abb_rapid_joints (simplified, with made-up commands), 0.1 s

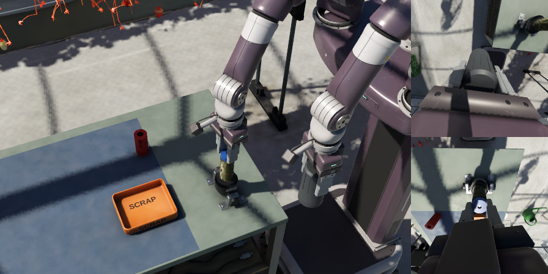R joints -24 47 20 75 0 38 -165, 492 6 168, 0 0 -100, -16 99 0, 33. L joints 7 12 26 112 0 31 167, 385 229 265, 0 0 -100, -11 -99 0, 59. Torso joints 841. Base. Camera 935 814 1278, -28 -60 -75, -91 42 0
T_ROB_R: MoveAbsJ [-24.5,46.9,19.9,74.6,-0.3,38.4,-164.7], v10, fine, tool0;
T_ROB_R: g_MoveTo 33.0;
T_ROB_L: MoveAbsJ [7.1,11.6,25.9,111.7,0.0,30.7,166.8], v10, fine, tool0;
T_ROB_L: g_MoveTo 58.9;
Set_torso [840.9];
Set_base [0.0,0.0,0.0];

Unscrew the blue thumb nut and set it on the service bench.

T_ROB_R: MoveAbsJ [-24.4,46.7,20.0,74.9,-0.3,38.3,-160.2], v20, fine, tool0;
T_ROB_R: g_MoveTo 44.0;
T_ROB_L: MoveAbsJ [7.1,11.6,25.9,111.8,0.0,30.8,166.8], v10, fine, tool0;
T_ROB_L: g_MoveTo 45.0;
Set_base [-0.1,0.0,0.0];
